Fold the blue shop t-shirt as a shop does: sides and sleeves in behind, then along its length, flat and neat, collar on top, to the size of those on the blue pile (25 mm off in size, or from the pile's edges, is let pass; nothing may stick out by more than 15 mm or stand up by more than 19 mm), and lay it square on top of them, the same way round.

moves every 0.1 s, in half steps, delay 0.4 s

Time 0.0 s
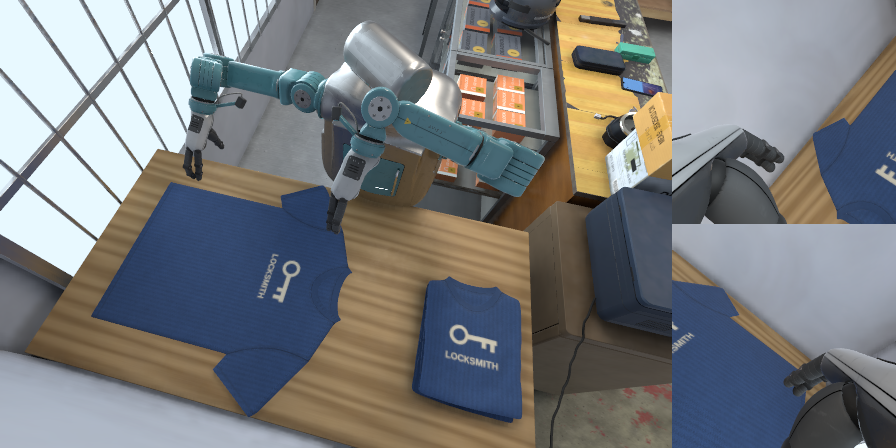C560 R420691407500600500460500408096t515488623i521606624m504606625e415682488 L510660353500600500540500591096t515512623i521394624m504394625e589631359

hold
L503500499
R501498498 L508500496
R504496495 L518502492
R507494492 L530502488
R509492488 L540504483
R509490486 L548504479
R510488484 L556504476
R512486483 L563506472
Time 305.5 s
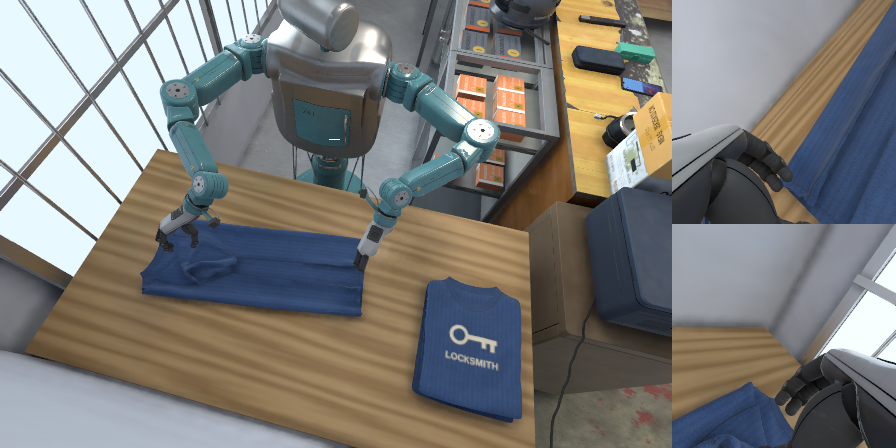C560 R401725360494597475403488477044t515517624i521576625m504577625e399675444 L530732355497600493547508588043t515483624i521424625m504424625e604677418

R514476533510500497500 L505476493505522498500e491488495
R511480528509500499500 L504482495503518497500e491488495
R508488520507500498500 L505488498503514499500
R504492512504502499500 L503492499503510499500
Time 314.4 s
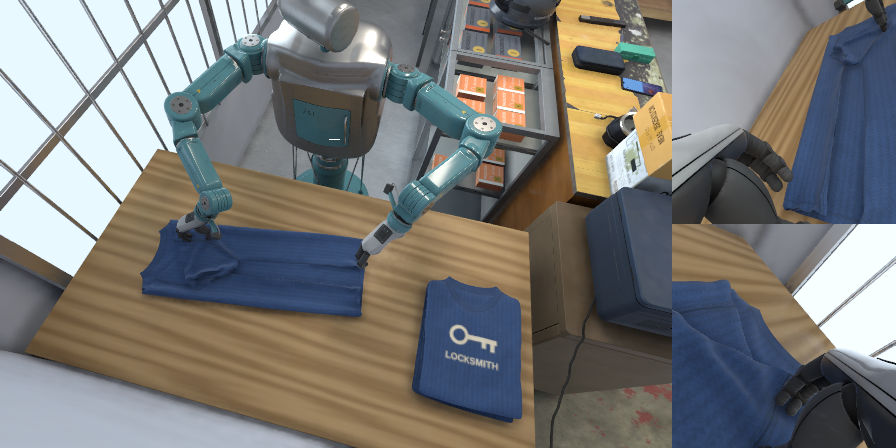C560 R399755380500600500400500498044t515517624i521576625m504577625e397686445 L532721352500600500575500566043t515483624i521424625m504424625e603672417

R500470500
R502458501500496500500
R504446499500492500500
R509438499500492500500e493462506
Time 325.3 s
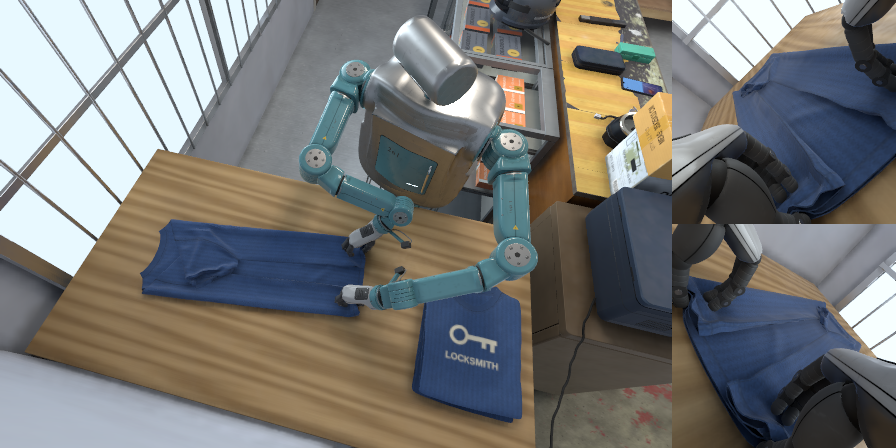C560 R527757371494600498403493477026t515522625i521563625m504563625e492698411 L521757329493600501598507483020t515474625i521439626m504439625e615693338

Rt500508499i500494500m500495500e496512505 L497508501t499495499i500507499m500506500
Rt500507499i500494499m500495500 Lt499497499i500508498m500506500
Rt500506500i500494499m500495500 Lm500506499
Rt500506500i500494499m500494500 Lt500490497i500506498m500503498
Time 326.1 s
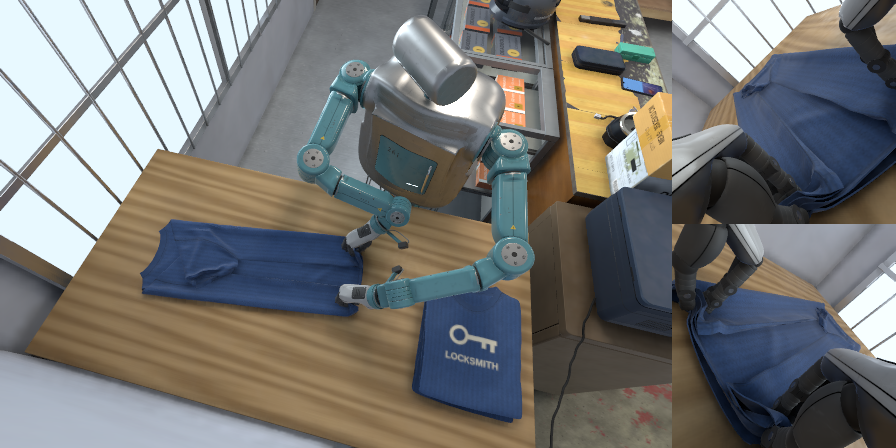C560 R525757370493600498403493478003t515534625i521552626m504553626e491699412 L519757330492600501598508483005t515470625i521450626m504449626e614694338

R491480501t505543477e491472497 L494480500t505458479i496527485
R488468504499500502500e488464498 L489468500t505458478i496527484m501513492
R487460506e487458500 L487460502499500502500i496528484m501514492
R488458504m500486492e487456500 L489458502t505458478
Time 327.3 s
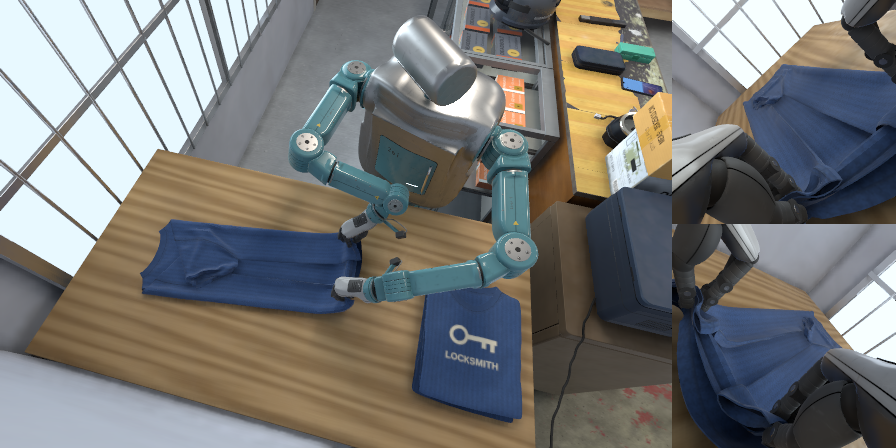C560 R520743372492600498403492477000t515536625i521549625m503549625e486684412 L515743330492600502598508483001t516466625i521450626m504451625e611687337

R500500500
hold
hold
hold
R496496501e497488501 L496496501
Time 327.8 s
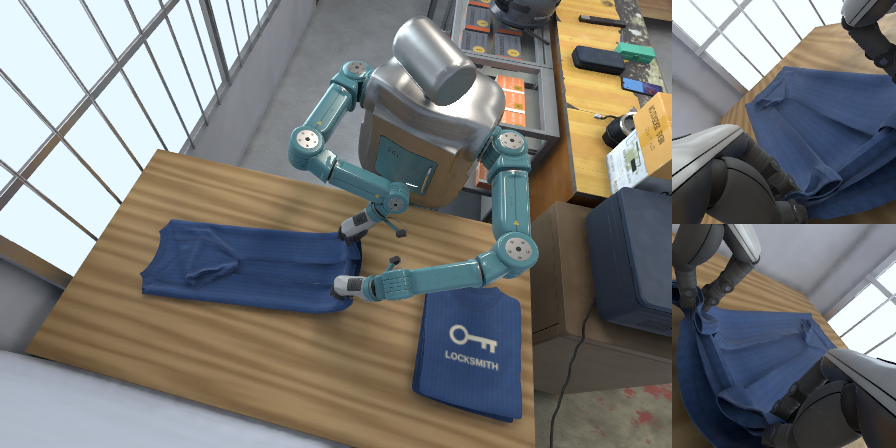C560 R520742372491600498403491477000t515536625i521549625m503549625e486682411 L515742330491600501598509483001t516466625i521450626m504451625e611686337

R489488502499500502500e495476502 L491488501499500502500
R482478502e492462505 L482478502499500504500
R475472504499500504500e488450510 L475472504498500506500
R468464505e486442514 L468464505496500505500
R464460504501500504500e485438518 L464460504496500505500
R464458504500500506500e489442517 L463458503497500508500
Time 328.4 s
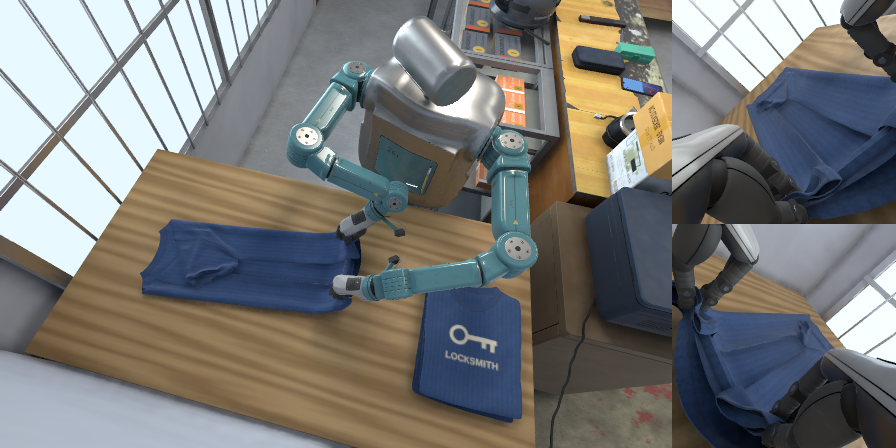C560 R518740372491600498403490477000t515536625i521549625m503549625e486679412 L513740330490600501598510483001t516466625i521450626m504451625e611686337

R464458504498500506500e487440523 L464460504497500508500
R468462505498500506500e489444524 L468462505495500507500
R471466504e493460519 L473466505496500505500
R480476503501500504500e491480514 L480478503499500504500
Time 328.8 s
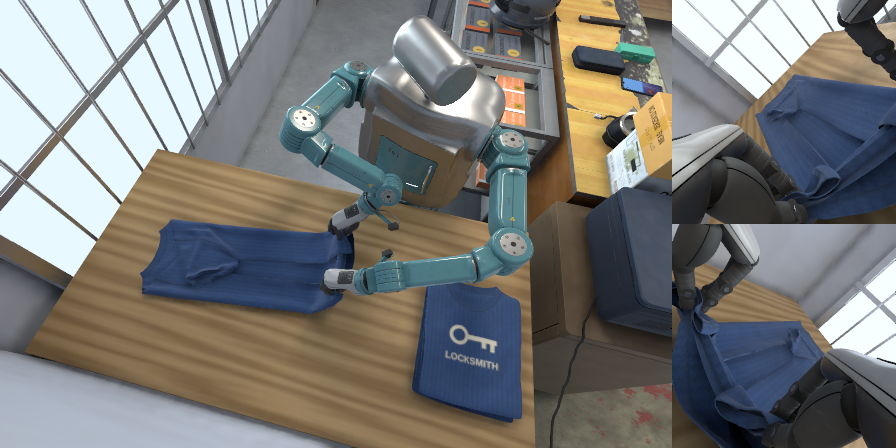C560 R511732373488599497403487477000t515536625i521549625m503549625e483668415 L506732331487599499598513483001t516466625i521450626m504451625e606683338

R485484499e495488509 L485486501
L492490499499500502500
R497498501
hold
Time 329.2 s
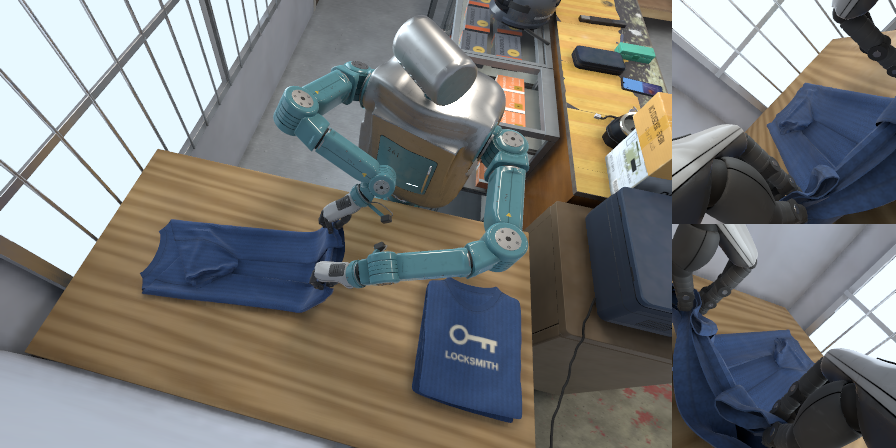C560 R505725374484599496404484478000t515536625i521549625m503549625e481657419 L500725332482598497597517482001t516466625i521450626m504451625e602680339

hold
hold
hold
hold
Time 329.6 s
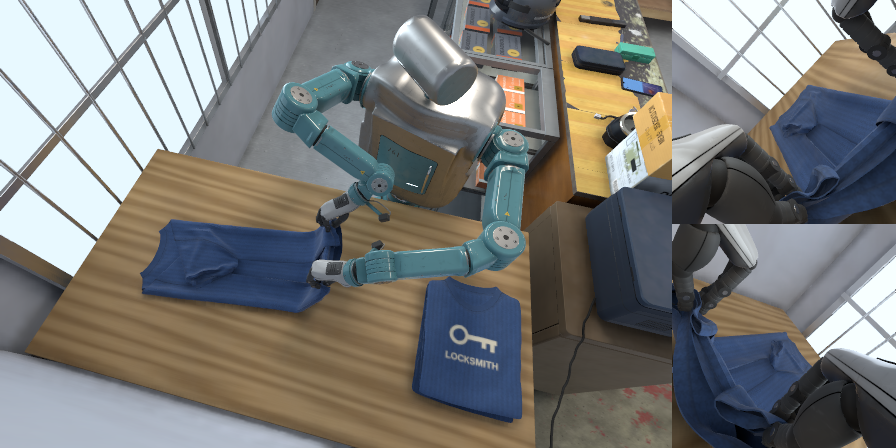C560 R503723374483598496404483478000t515536625i521549625m503549625e480655420 L498723332481598496597518482001t516466625i521450626m504451625e600679339

L500500500
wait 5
R494496498 L494496498
R485492495499500502500 L485492495499500502500
R473486492 L473486492497500503500
R465482490499500502500 L465482490497500503500
R464480489499500504500 L464480489497500503500
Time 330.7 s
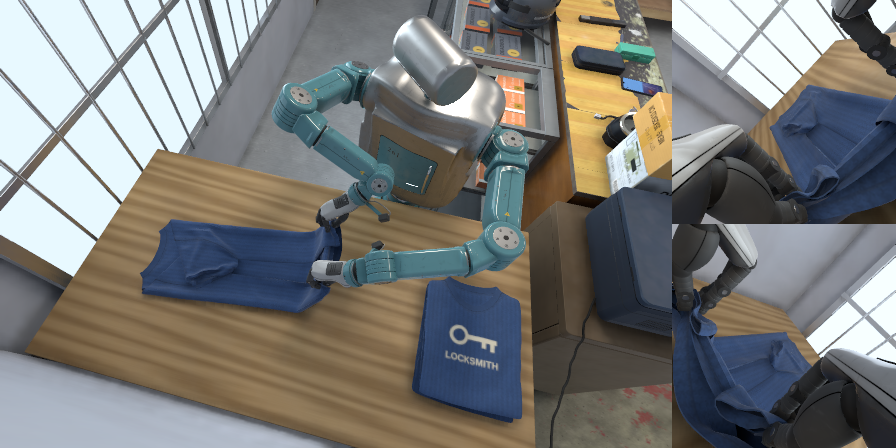C560 R503723374483598496404483478000t515536625i521549625m503549625e480655420 L498723332481598496597518482001t516466625i521450626m504451625e600679339

R465480490 L464482489498500506500
R471484492499500502500 L472484490
R479490494499500502500 L481490493
R489496496 L491494497497500501500
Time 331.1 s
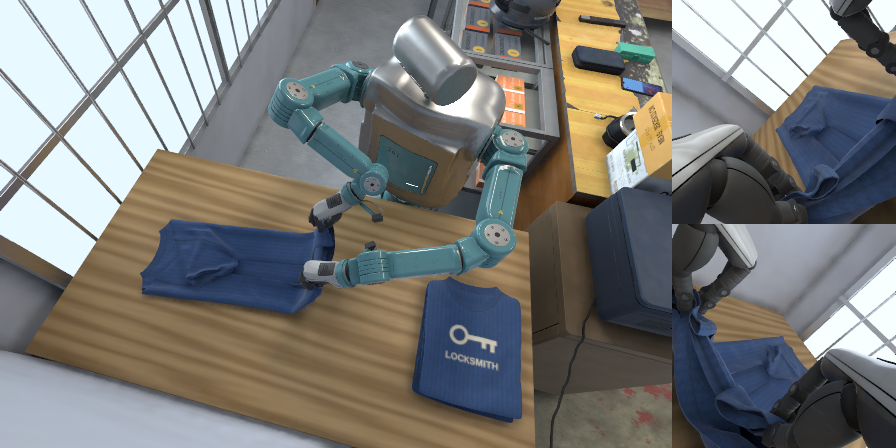C560 R497720372482598496404481478000t515536625i521549625m503549625e478654423 L492720330480598495596519482001t516466625i521450626m504451625e595679341

hold
hold
hold
hold
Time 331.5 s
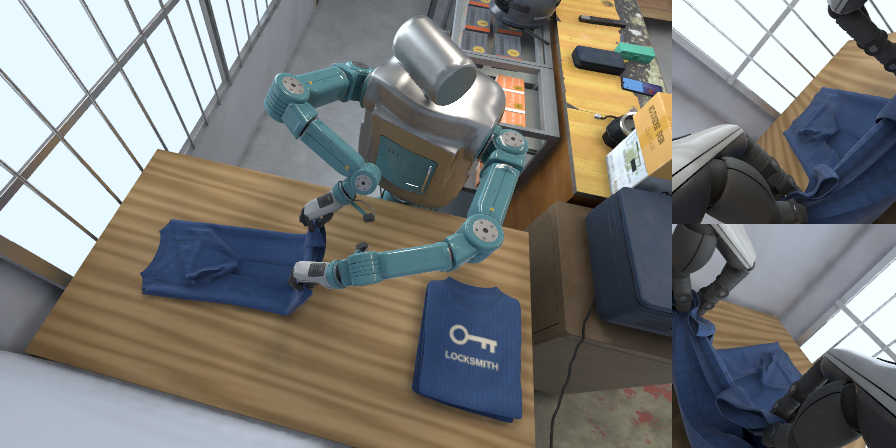C560 R491717371480598495405480478000t515536625i521549625m503549625e475652426 L486717328477597494596521482001t516466625i521450626m504451625e589679344

B500499500
B502495500
B505487500
R497500501 B508477500
B511468500
B515460501
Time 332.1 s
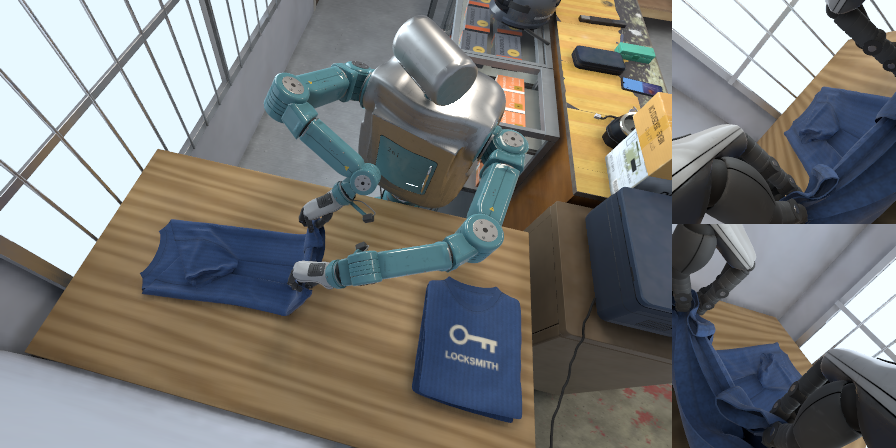C560 R491717370480598495405479478000t515536625i521549625m503549625e475652426 L486717328477597493596521481001t516466625i521450626m504451625e588678344

B518453501
B519446500
B521442500
B522439501
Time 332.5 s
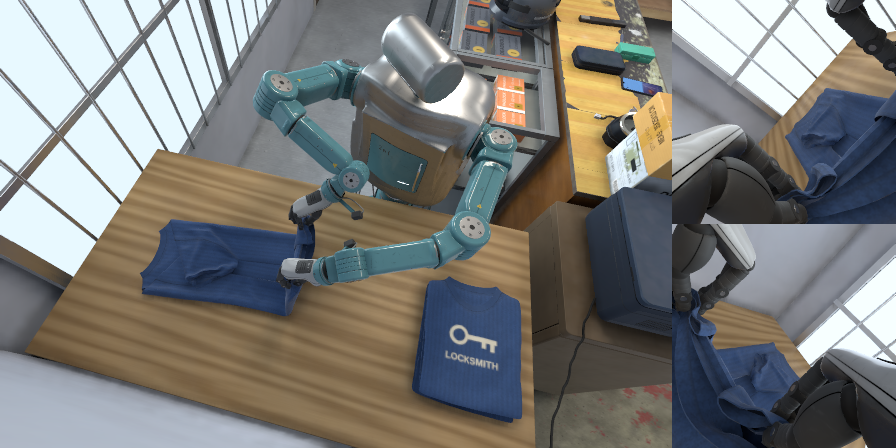C560 R482717373480598495405479478000t515536625i521549625m503549625e465652428 L477717330477597493596521482001t516466625i521450626m504451625e579678346

B522438501
B522439500
B522441500
B521444501
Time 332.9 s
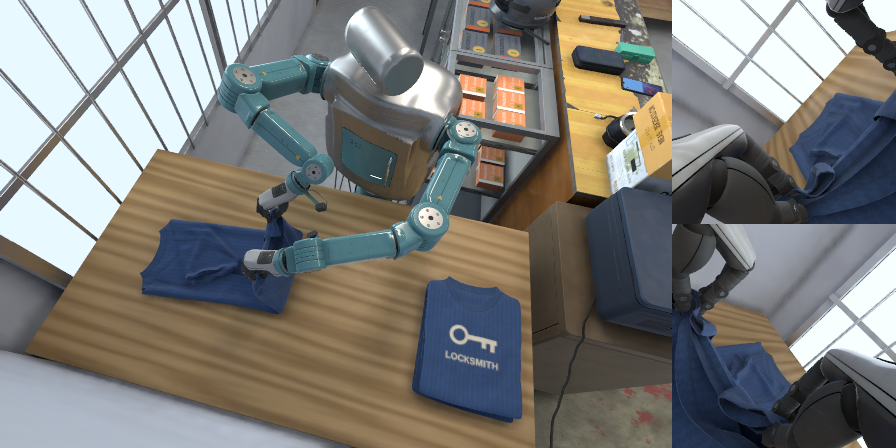C560 R458717379480598495405479478000t515536625i521549625m503549625e442652434 L453717336477597493596521482001t516466625i521450626m504451625e555678352

B519448501
B516454500
B513462500
B511471500
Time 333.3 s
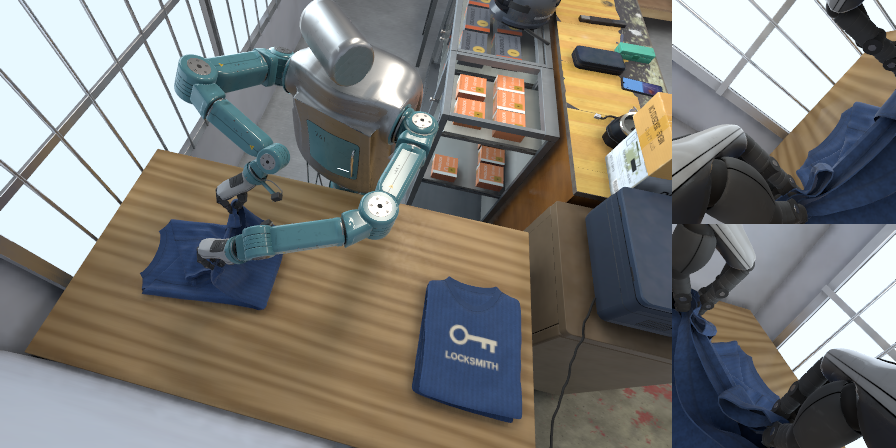C560 R430717385480598495405479478000t515536625i521549625m503549625e413652440 L425717343477597493596521482001t516466625i521450626m504451625e527678359

B508480500
B504490500
hold
hold
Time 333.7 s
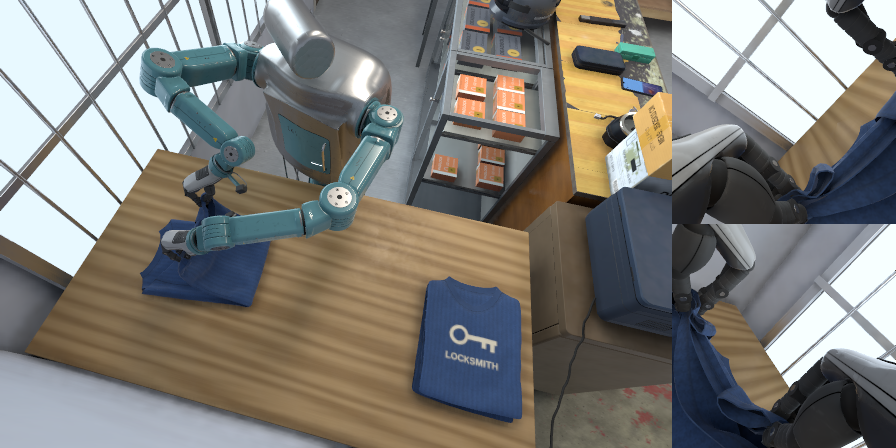C560 R408717390480598495405480477000t515536625i521549625m503549625e392652445 L404717348477597493596521482001t516466625i521450626m504451625e506678364

hold
hold
hold
L500500500
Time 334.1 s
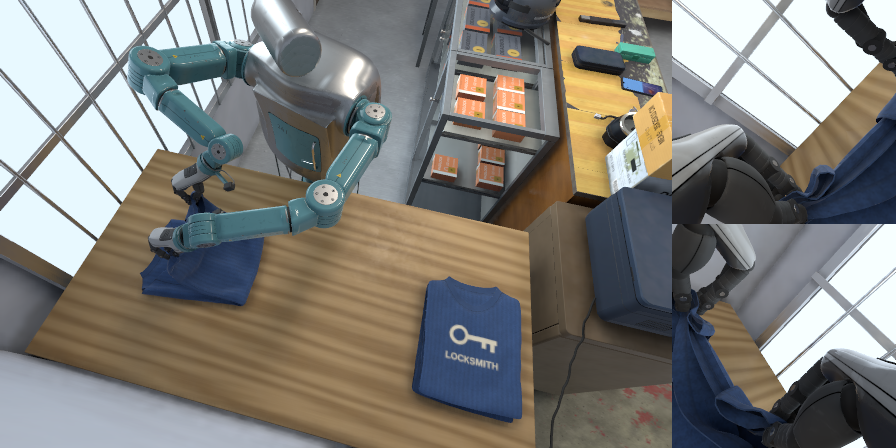C560 R403717391480598495405480477000t515536625i521549625m503549625e386652447 L398717349477597493596521482001t516466625i521450626m504451625e500678365

hold
hold
R496504499 L496504499499500502500
R492510497497500501500 L492510497497500503500
R487518495496500505500 L485518495494500504500
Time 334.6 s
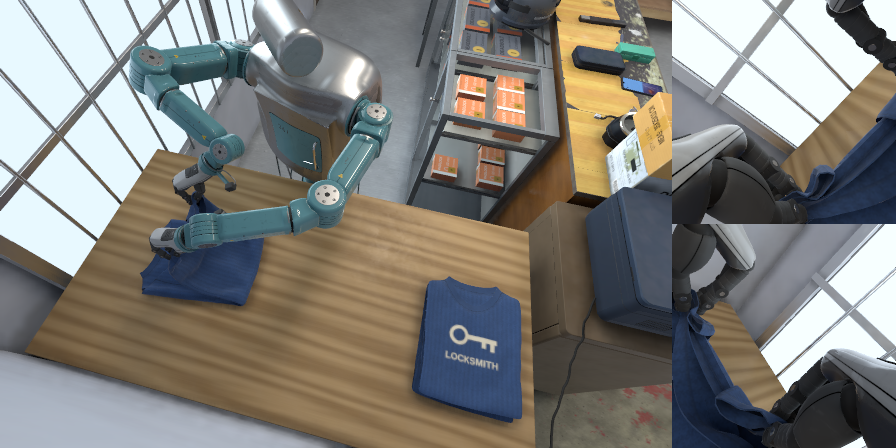C560 R403717391480598495405479477000t515536625i521549625m503549625e386652447 L398717349477597493596521482001t516466625i521450626m504451625e501678365

R481524493496500505500 L479526492493502506500
R476532491493500506500 L475534493493502508500
R471538492493500508500 L471540492490502509500
R470546493493500508500 L469546493490502509500
R470550493493500508500 L470550493490502509500
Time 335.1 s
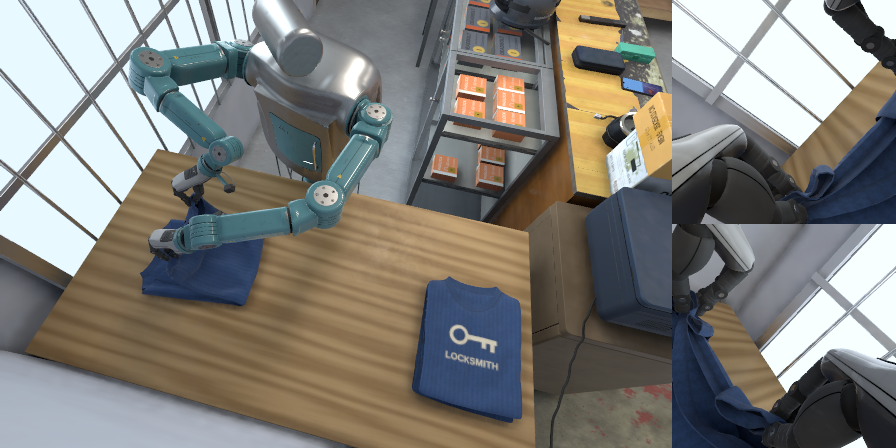C560 R401719391478597493405478478000t515536625i521549625m503549625e386654446 L397719348475596491596523481000t516466625i521450626m504451625e499680366

R472554496495500509500e499528491 L472554496490502509500
R473556499497500508500e502528490 L473554499490502509500
R477554500498502506500 L477554500491502507500
R480552501498500506500 L478552501491500507500
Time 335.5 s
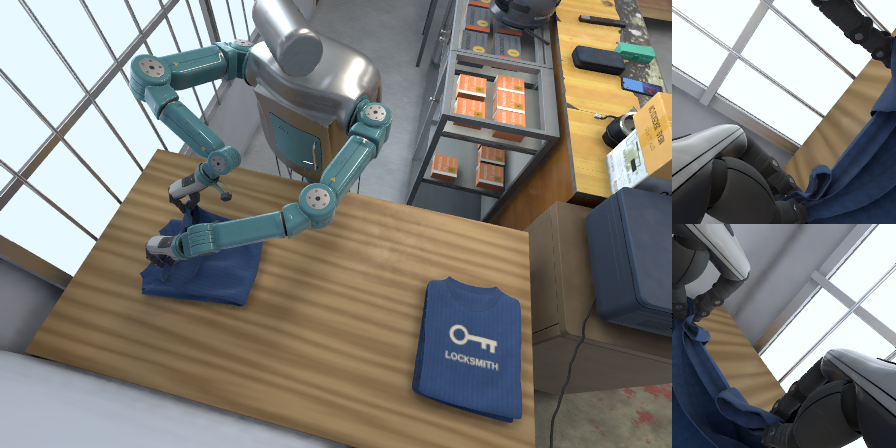C560 R396727389473596489406472479000t515536625i521549625m503549625e384659445 L390727346469594486594527478000t516466625i521450626m504451625e495687369

R482546502e495540496 L482546502493500508500
R484540503499500504500e489544502 L486538503495500507500
R488530504e490534503 L489530502497500503500
R493518502499500502500 L493520502497500501500
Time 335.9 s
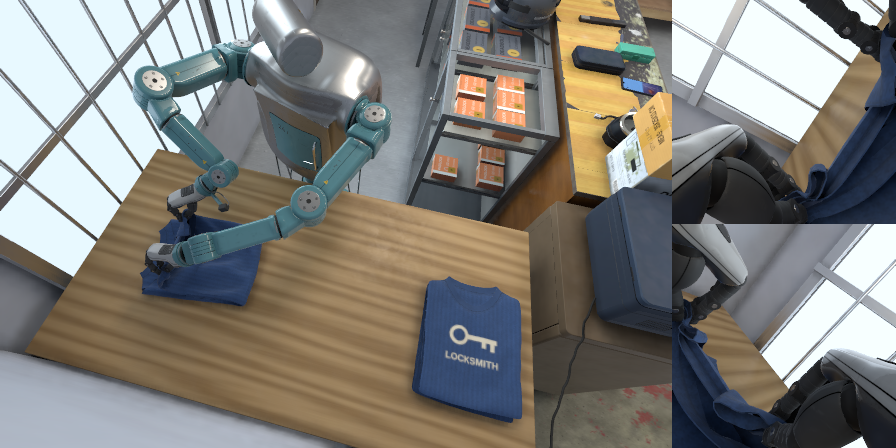C560 R390739388468594487408466481000t515536625i521549625m503549625e384665444 L384739346463591480592531475000t516466625i521450626m504451625e489695374

R496508501 L497508501
hold
R500500500
hold
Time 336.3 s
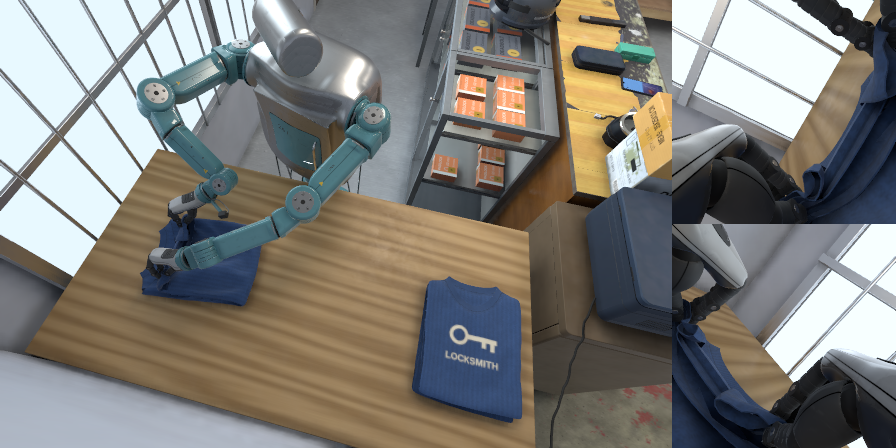C560 R386747389466593486409464481000t515536625i521549625m503549625e382673443 L381747346460589477590534474000t516466625i521450626m504451625e485701379

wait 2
L501500498
R503500499 L503500497 B500499500
R508500496 L507500498 B501498499
R510500495 L511500498 B502496498
R513500494 L515500495 B502495498
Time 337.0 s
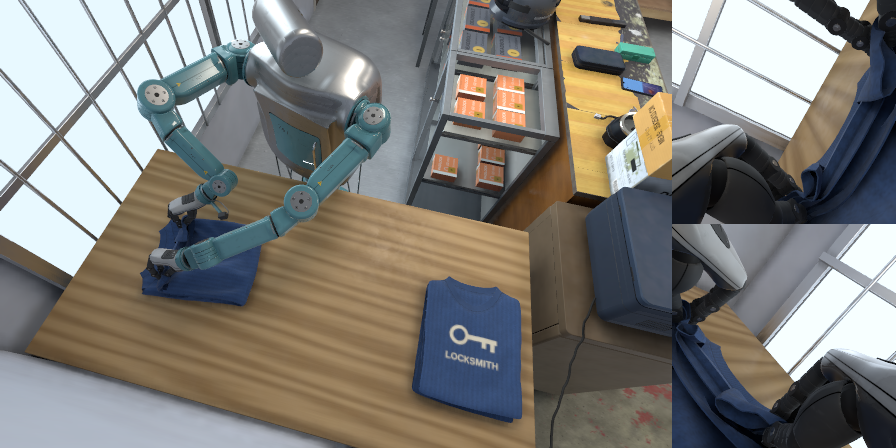C560 R386748389465593486409463481000t515536625i521549625m503549625e382674443 L381748346459588476590534473000t516466625i521450626m504451625e484701380

R517500495 L517500494 B502494498
R521500495500498500500 L521500490 B503493498
R522500491 L525500490 B503492497
R523502489500498500500 L527502491500498500500e535494474 B504491496
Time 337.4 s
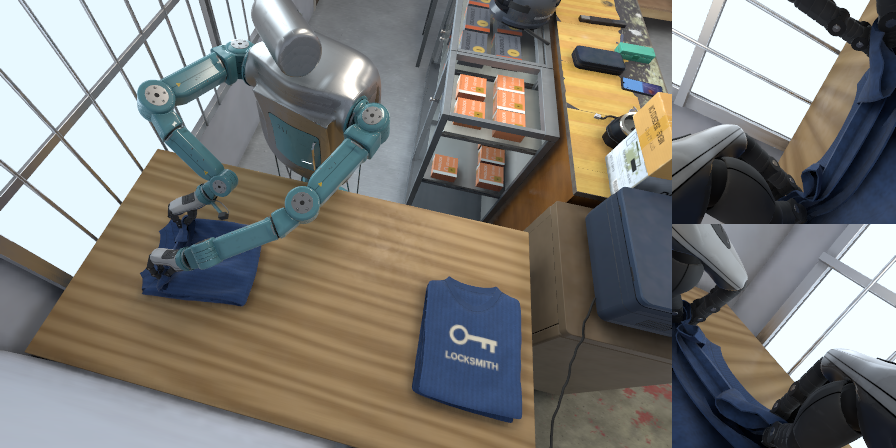C560 R386748388465593486409463481000t515536625i521549625m503549625e382674443 L381748346459588476590534473000t516466625i521450626m504451625e485702378

R527500491 L529500489 B504490496
R529500489500498500500 L532498488 B504489496
R532500488 L535500487500498500500 B504488496
R535500487500498500500 L537500486 B505487495
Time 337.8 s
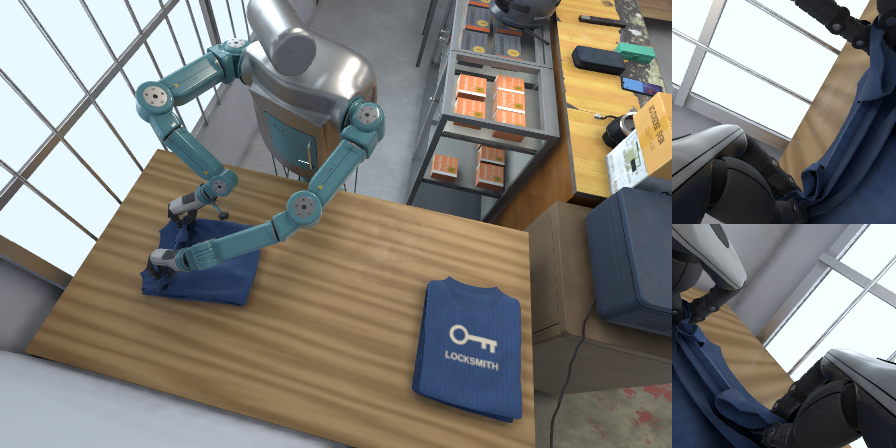C560 R386748388465593486409463481000t515536625i521549625m503549625e381675443 L381748346459588477590534472000t516466625i521450626m504451625e487702375

R537500486500498500500e528502481 L539500487500498500500 B506486495
R537500486500498500500 L541502487500498500500 B506486495
R537500486500498500500 L542500485 B506486495
R540500485500496500500 L544500484500498500500 B505485495
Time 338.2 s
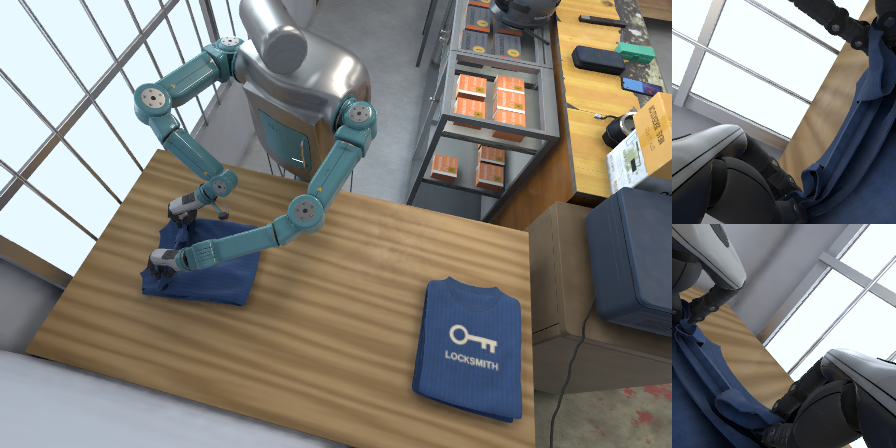C560 R386748389465593486409463481000t515536625i521549625m503549625e379677442 L381748346459588476590534473000t516466625i521450626m504451625e489701371

R540500483 L544500484 B506485494
R542500485 L544498484500498500500e544490484 B506485494
R542502485500498500500 L544500484502498501500 B506485494
R542500485500496500500 L544500484502498501500 B506484495
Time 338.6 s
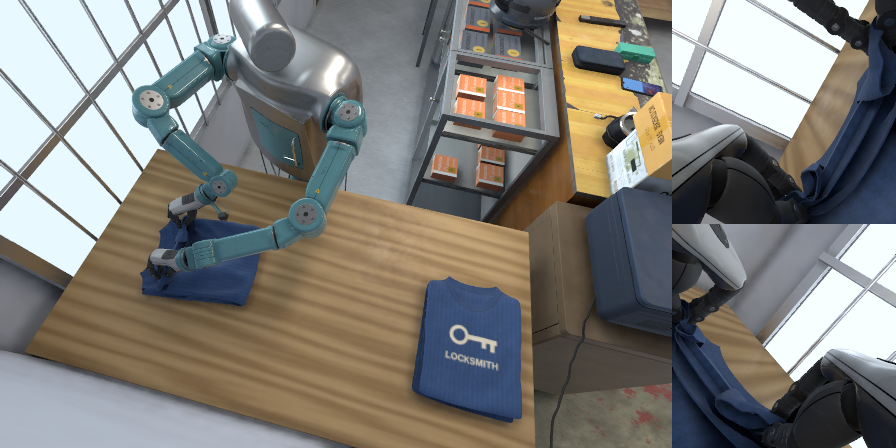C560 R386748388465593486409463481000t515536625i521549625m503549625e378678441 L381748346459588476590534473000t516466625i521450626m504451625e489701368

R540498485e534502483 L543502486500498500500 B506484495
R540500485500498500500e536502483 L544500484 B506485494
R540500485500498500500e535504485 L544500484500498500500 B506486494
R540500485500496500500 L544500484500496500500 B506486495
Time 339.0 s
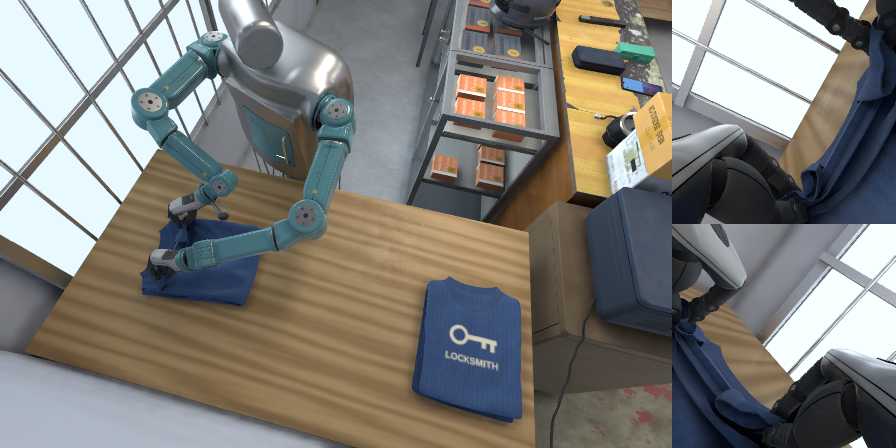C560 R386748388465593486409463481000t515536625i521549625m503549625e377680441 L381748346459588476590534473000t516466625i521450626m504451625e490699366

R537500486 L540500485 B505486495
R535500487500498500500 L537500486500498500500 B505486495
R535500487500498500500 L536500488 B505487495
R532500488 L535500487500498500500 B505488496
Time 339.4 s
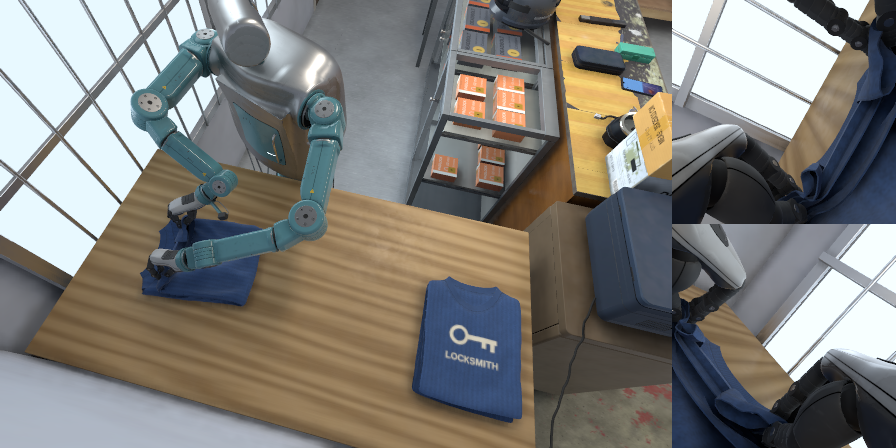C560 R386748388465593486409463481000t515536625i521549625m503549625e376681441 L381748346459588476590535472000t516466625i521450626m504451625e490699365

R529500489500498500500 L532502488 B504489496
R529500489 L529500489 B504490496
R527500491498498499500 L527500491500498500500 B504491496
R522500491 L524500492 B503492497
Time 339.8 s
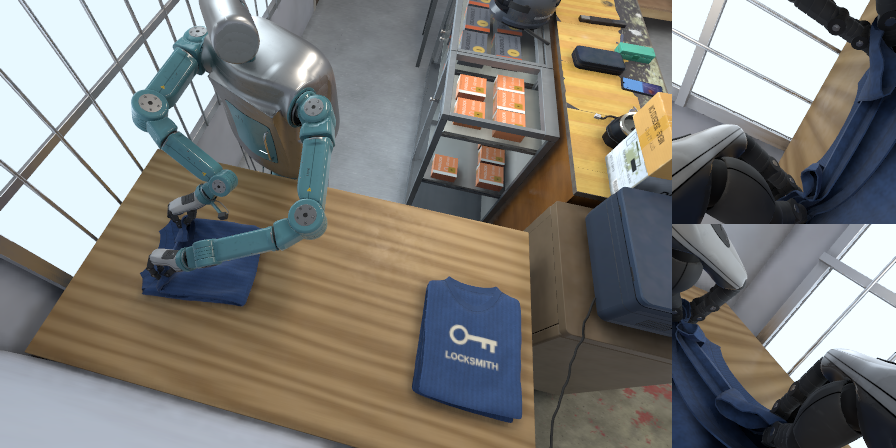C560 R386748388465593486409463481000t515536625i521549625m503549625e375682442 L381748346459588476590535473000t516466625i521450626m504451625e489699366

R517500494500498500500 L522500493e518492498 B503493498
R517500495 L517500494 B502494498
R513500494 L513500494 B502495498
R510500495 L511500498 B501496498
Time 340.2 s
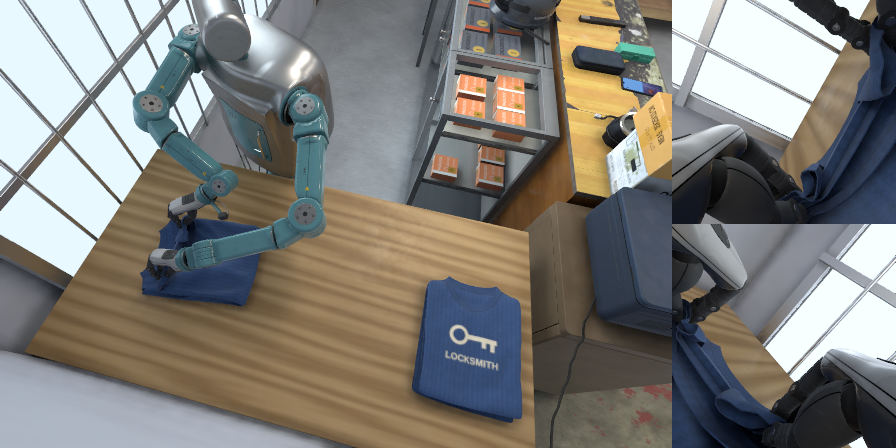C560 R386748388465593486409463481000t515536625i521549625m503549625e375684443 L381748346459588476590534473000t516466625i521450626m504451625e489699367

L507498498 B501497499
R503500499 L503500499
L501500498500498500500
hold
